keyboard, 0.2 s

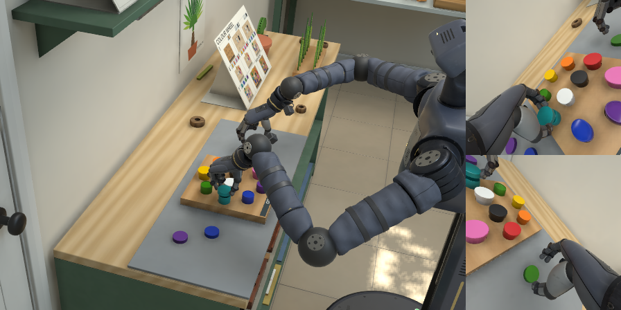R 140 1043 1653, 0 100 0, -100 0 -6, 49, tips 15 15 124, 23 79 125, 6 79 125, -10 41 66, -21 39 59. L 46 1028 1364, 0 100 0, 80 0 -60, 34, tips 13 -22 124, 24 -70 125, 7 -72 125, -10 -43 57, -22 -42 51. Base. Camera 1111, 4 55 83, 100 -7 0

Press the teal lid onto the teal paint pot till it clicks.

R> x1 L> d1 f6 w1 x16 thumb 2 -6 -5 index 0 2 -1 middle 0 3 -1 ring 0 0 -1
